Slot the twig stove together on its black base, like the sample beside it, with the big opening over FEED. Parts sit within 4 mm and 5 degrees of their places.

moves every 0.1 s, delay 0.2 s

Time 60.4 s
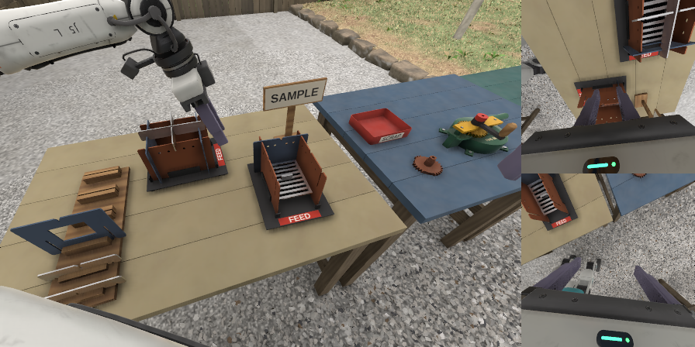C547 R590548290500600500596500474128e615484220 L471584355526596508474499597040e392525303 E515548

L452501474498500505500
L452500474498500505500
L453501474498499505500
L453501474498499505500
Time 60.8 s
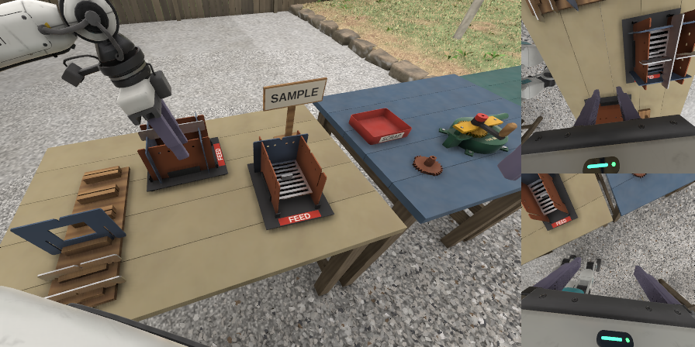C547 R590548290500600500596500474128e615484220 L450584343519598506473499596040e379528289 E515548

L452501474498499505500
L452500474498500505500
L453500473498500505500
L453500473497499505500
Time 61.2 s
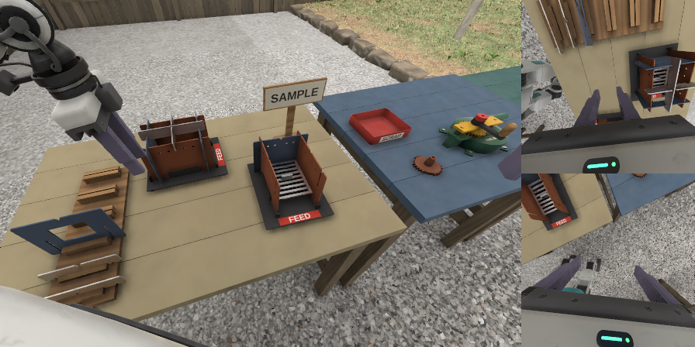C547 R590548290500600500596500474128e615484219 L429584332512599505471499596040e369532273 E515548

L453501474497499505500
L453501475498499505500
L455506475498499505500e494513464
L458513477498500504500e496514466
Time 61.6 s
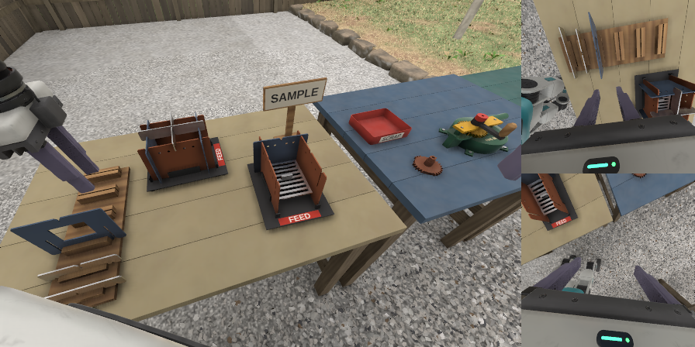C547 R590548290500600500596500474128e615484219 L409584320506600502471500596040e364536256 E515548

L468520483499500503500
L482526490499500503500
L493524496
L498516499
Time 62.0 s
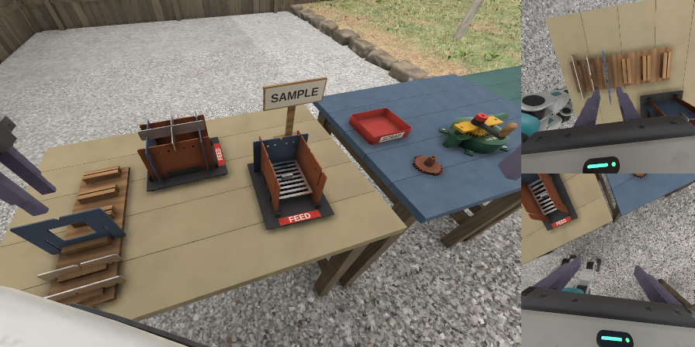C547 R590547290500600500596500474128e615484220 L393591312501600501470500595040e363540244 E515548

L500509500
hold
hold
hold
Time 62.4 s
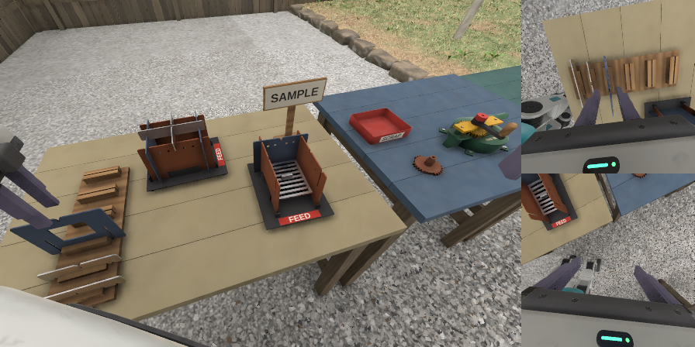C547 R590547290500600500596500474128e615484219 L392597311499600500470500595040e362540243 E515548

hold
L500506501
L500514501500499500500
L499524501
L499530502e500502499
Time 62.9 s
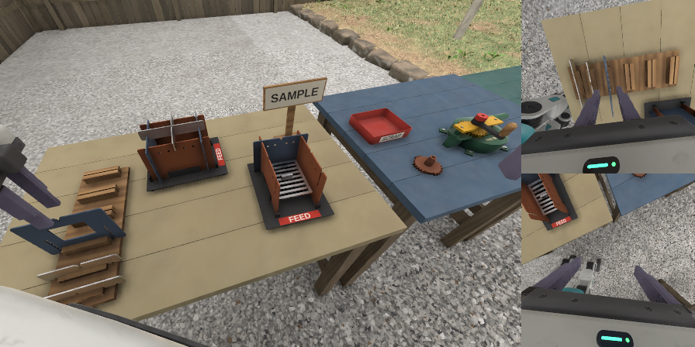C547 R590547290500600500596500474128e614484220 L392599311499600500470500595040e362539243 E515548

L499529501
L500523501501500499500
L500516500
L500510499
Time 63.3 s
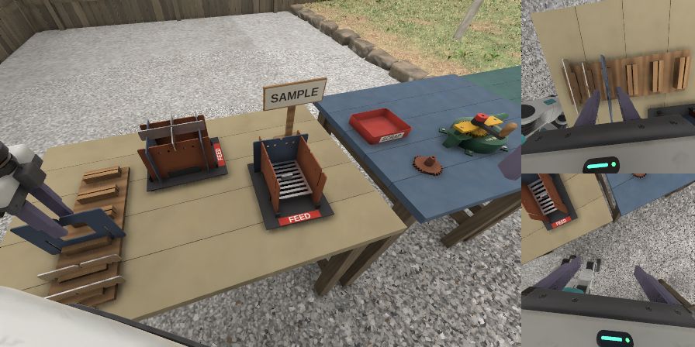C547 R590547290500600500596500474128e615484219 L392611312500600500469500595040e362540243 E515548

L500504500
hold
hold
L500500500500500500460
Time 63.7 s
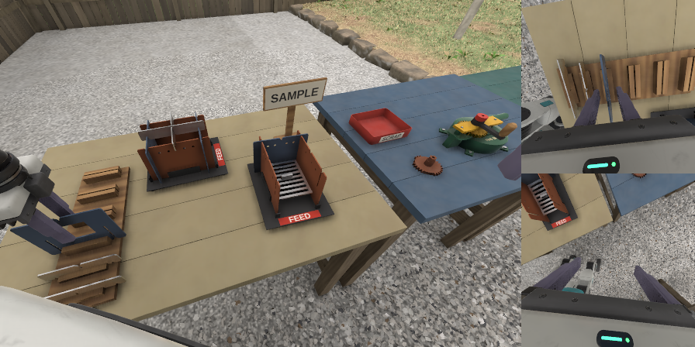C547 R590547290500600500596500474128e615484219 L391615312500600500469500595040e362540243 E515548

hold
hold
hold
hold
hold
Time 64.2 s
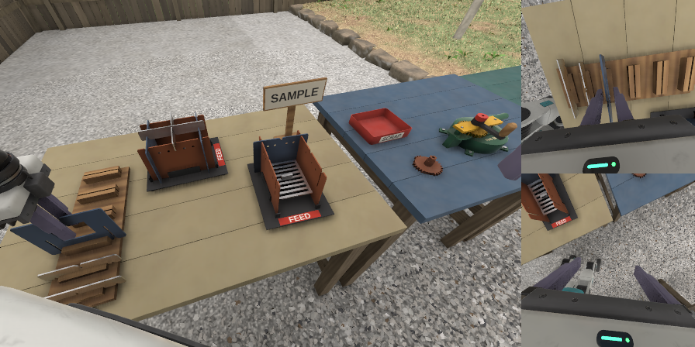C547 R590547290500600500596500474128e615484219 L391615312500600500469500595004e362540243 E515548

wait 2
L500494500
L500486500
L501473501
L502460501e500502501
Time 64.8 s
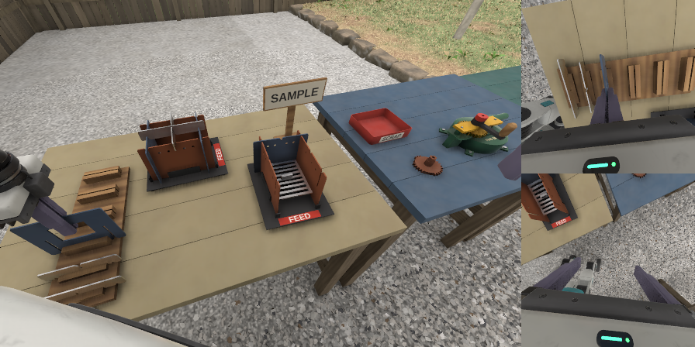C547 R590547290500600500596500474128e615484219 L392613311500600500469500595003e363539242 E515548

L507452502e501503509
L514449503
L524452506
L533458508
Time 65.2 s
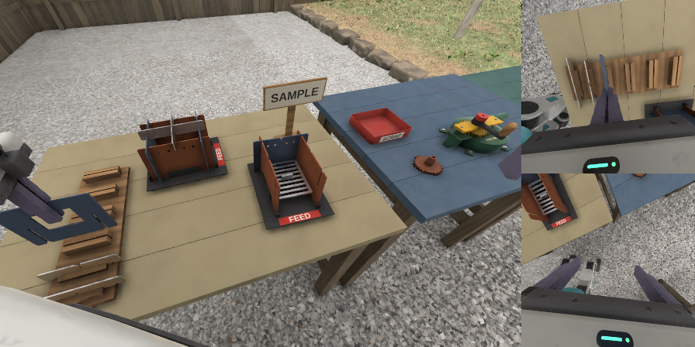C547 R590547290500600500596500474128e615484219 L394596312500600500469500595003e363540246 E515548

L541466510500501500500
L547474511
L551481511500501500500
L553486512
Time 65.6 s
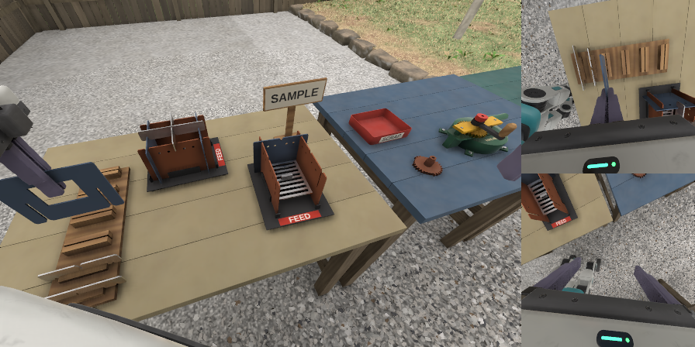C547 R590548290500600500596500474128e615484219 L409580316500600500470500595003e365534262 E515548

L554492512
L554495512500501499500e524481542
L553497512e528483541
L553497513501501500500e532484540
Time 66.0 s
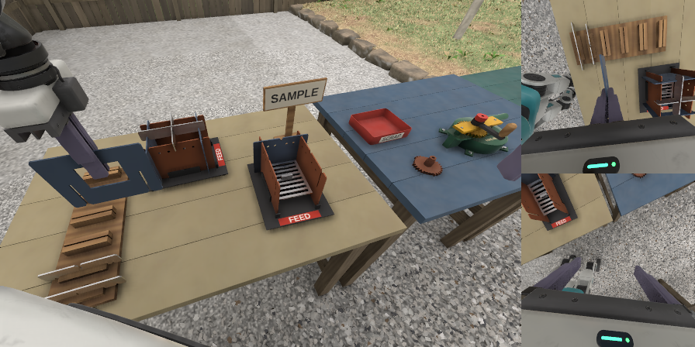C547 R590548290500600500596500474128e615484219 L432575321499600500471500596003e374527283 E515548

L555499513e535485538
L554499513500501499500
L554499512500501499500
L554499513
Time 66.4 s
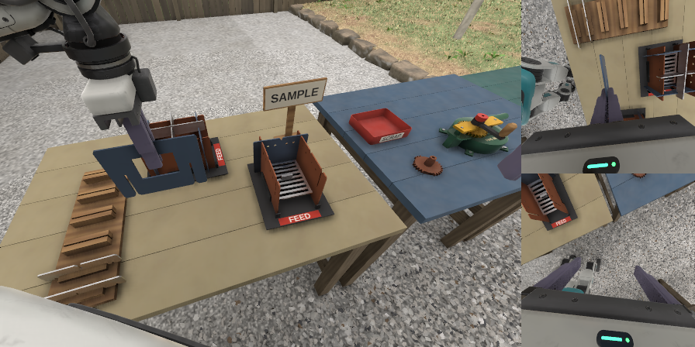C547 R590548290500600500596500474128e614484219 L456574326499600500472500596003e390520300 E515548

L554498513501501500500
L554498513
L553499513501501499500
L553499513e549495514
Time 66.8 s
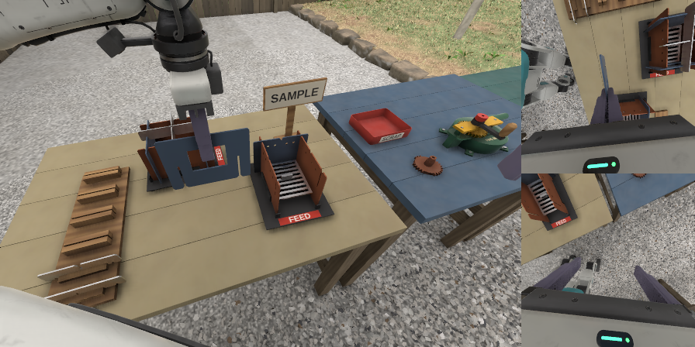C547 R590548290500600500596500474128e614484219 L480574331499600499473500596003e412517312 E515548

L553498513501501499500e551494510
L553498514e552494506
L552498514
L549499513501501500500
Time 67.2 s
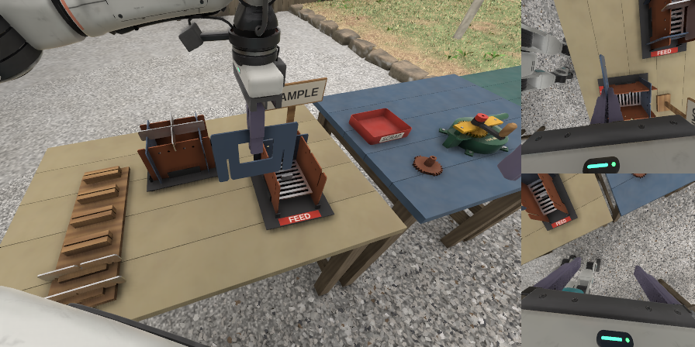C547 R590548290500600500596500474128e614484219 L503574337499600499475501597003e435515317 E515548

L539504510
L527510508
L512511506
L502509503
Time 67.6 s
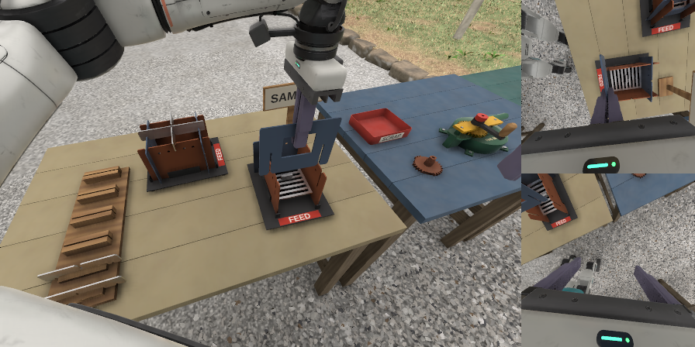C547 R590548290500600500596500474128e614484219 L523576341499600499475500597003e454516316 E515548

L499505501
hold
hold
L498501501500501499500
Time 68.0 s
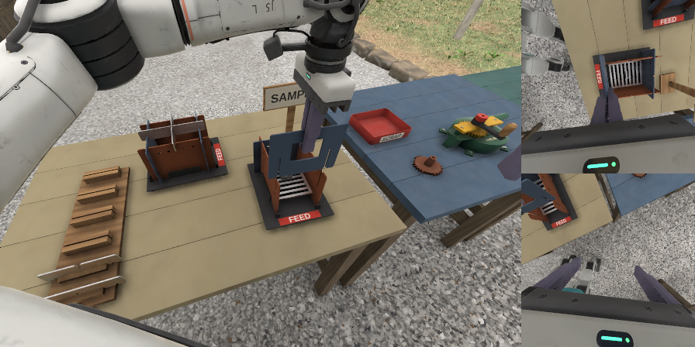C547 R590548290500600500596500474128e615484219 L525580342499600500475500597003e455518316 E515548

L497504502
L498507502
L499509501
L500511500
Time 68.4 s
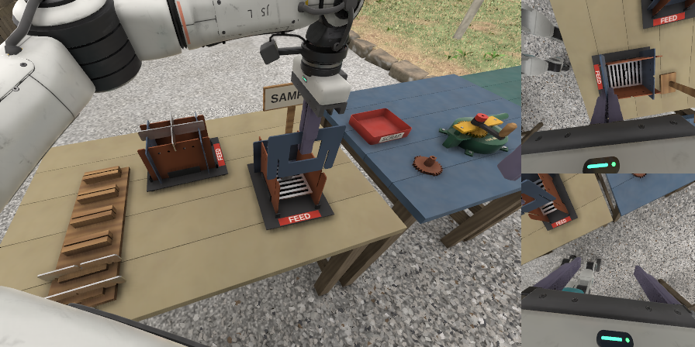C547 R590548290500600500596500474128e615484219 L524582342500600500476500597003e453519317 E515548

L500512500
L500516500
L500521500
L500527500
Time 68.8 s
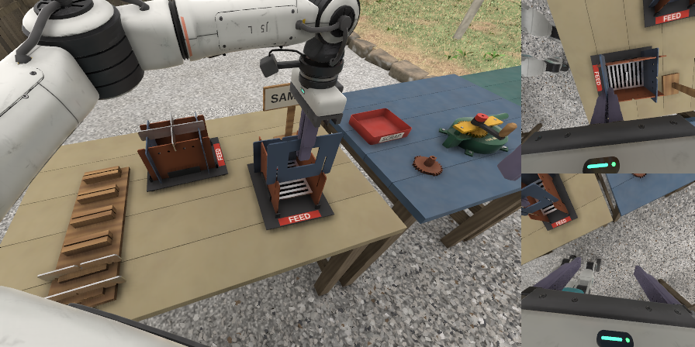C547 R590548290500600500596500474128e615484219 L524588343500600500476500597003e453522317 E515548

L500530500
L500531499
L500530499
L499529500
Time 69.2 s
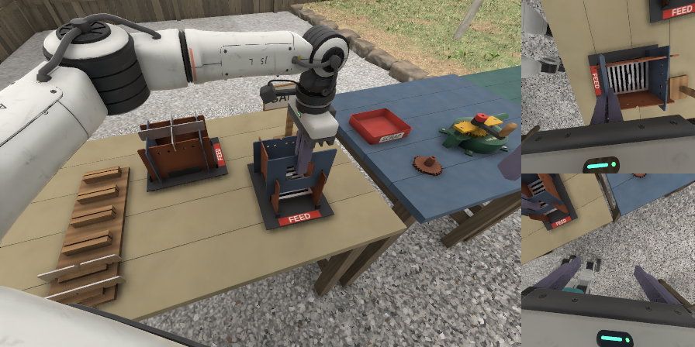C547 R590548290500600500596500474128e615484219 L524601342501600500476500597003e453529318 E515548

L500524500
L500516500
L500509500
L500506500
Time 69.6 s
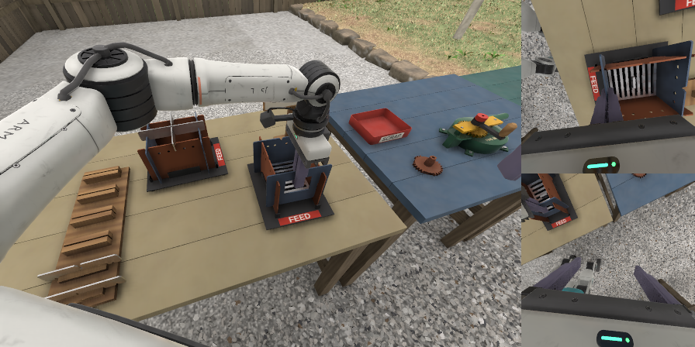C547 R590548290500600500596500474128e614484219 L524613343500600500476500597003e453534318 E515548

L500505500
hold
hold
L500500500501500499537
